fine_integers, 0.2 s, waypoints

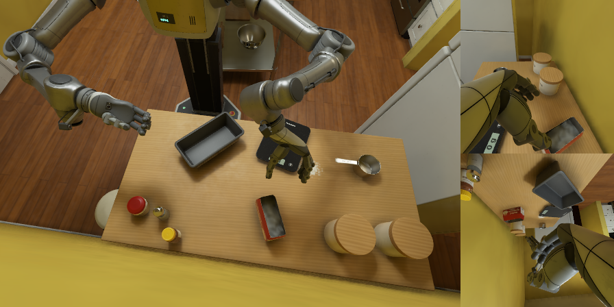R 665 32 321, 52 76 38, -36 60 -71, 26, tips 15 29 134, 25 71 135, 6 72 135, -11 72 131. L 701 445 213, 60 -1 -80, 13 -99 10, 81, tips 11 -2 134, 25 -100 136, 6 -100 135, -11 -101 131. Camera 917 312 798, -41 -5 -91, -14 99 0
66535,3224,32084,-9455,7114,784,2599,1513,2941,13364,2451,7137,13523,644,7184,13505,-1124,7217,13136,70072,44529,21286,29142,2377,9789,8146,1060,-209,13440,2475,-9992,13565,641,-9959,13534,-1124,-10062,13126

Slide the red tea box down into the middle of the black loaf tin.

65016,4632,27438,-12628,3830,-36,2598,1524,2914,13370,2449,7150,13526,643,7222,13520,-1126,7214,13138,72863,43510,19184,29891,3689,9340,8138,1042,-210,13440,2474,-10022,13486,643,-9924,13531,-1129,-10067,13128
